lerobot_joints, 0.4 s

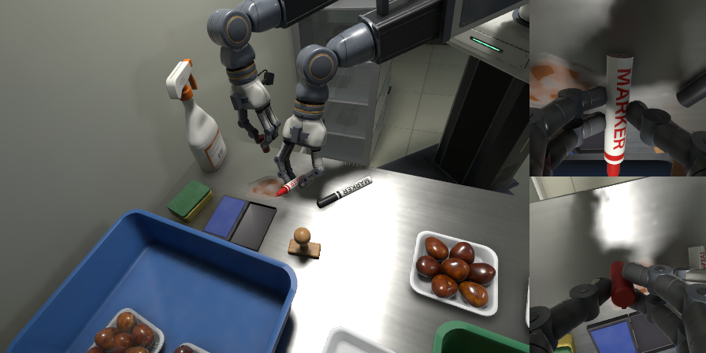R joints -18 89 242 9 -87 -109, 680 70 96, -1 16 -99, -59 79 14, 6, tips 0 -11 144, 12 12 146, -12 11 146. L joints -5 81 93 -18 -61 -43, 645 182 45, 36 24 -90, -58 81 -2, 12, tips 0 14 143, 12 -15 145, -12 -15 145. Torso joints 636. Camera 765 595 545, -9 -67 -74, -93 32 -18
{"right_j1.pos": -17.6, "right_j2.pos": 89.3, "right_j3.pos": 242.0, "right_j4.pos": 9.1, "right_j5.pos": -87.0, "right_j6.pos": -109.1, "right_grip.pos": 5, "right_thumb_x.pos": 0.0, "right_thumb_y.pos": -11.4, "right_thumb_z.pos": 144.4, "right_index_x.pos": 11.5, "right_index_y.pos": 11.9, "right_index_z.pos": 145.8, "right_middle_x.pos": -11.5, "right_middle_y.pos": 11.2, "right_middle_z.pos": 146.2, "left_j1.pos": -5.2, "left_j2.pos": 81.0, "left_j3.pos": 93.3, "left_j4.pos": -18.0, "left_j5.pos": -61.5, "left_j6.pos": -43.1, "left_grip.pos": 9, "left_thumb_x.pos": 0.0, "left_thumb_y.pos": 13.9, "left_thumb_z.pos": 143.1, "left_index_x.pos": 11.5, "left_index_y.pos": -15.0, "left_index_z.pos": 145.2, "left_middle_x.pos": -11.5, "left_middle_y.pos": -15.1, "left_middle_z.pos": 145.2, "t1.pos": 636.2}

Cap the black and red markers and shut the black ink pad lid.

{"right_j1.pos": -15.8, "right_j2.pos": 93.3, "right_j3.pos": 240.9, "right_j4.pos": 13.0, "right_j5.pos": -92.0, "right_j6.pos": -105.7, "right_grip.pos": 0, "right_thumb_x.pos": 0.0, "right_thumb_y.pos": 9.3, "right_thumb_z.pos": 133.7, "right_index_x.pos": 11.5, "right_index_y.pos": -5.7, "right_index_z.pos": 137.9, "right_middle_x.pos": -11.5, "right_middle_y.pos": -6.3, "right_middle_z.pos": 138.4, "left_j1.pos": -11.4, "left_j2.pos": 78.2, "left_j3.pos": 48.1, "left_j4.pos": -35.7, "left_j5.pos": -50.3, "left_j6.pos": -33.0, "left_grip.pos": 0, "left_thumb_x.pos": 0.0, "left_thumb_y.pos": -3.8, "left_thumb_z.pos": 134.7, "left_index_x.pos": 11.5, "left_index_y.pos": 0.2, "left_index_z.pos": 139.1, "left_middle_x.pos": -11.5, "left_middle_y.pos": 0.1, "left_middle_z.pos": 139.0, "t1.pos": 636.2}
